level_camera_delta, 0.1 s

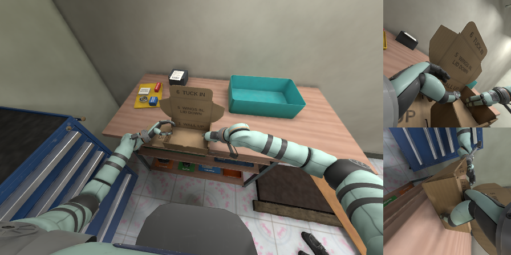R 85 547 347, 7 89 45, -98 -3 20, 3, tips 13 34 102, 17 50 105, 4 51 105. L -104 497 372, 98 1 -20, -20 12 -97, 38, tips 18 -16 104, 17 -67 105, 4 -67 105. Base. Head 6 46. Camera 1369, -1 79 61, 100 1 0

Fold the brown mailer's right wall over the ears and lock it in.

R502500499518500507497t502515494i500489496m500492497 L500502499500500500504t495504500i500500500m499500500 B500500500 E500500
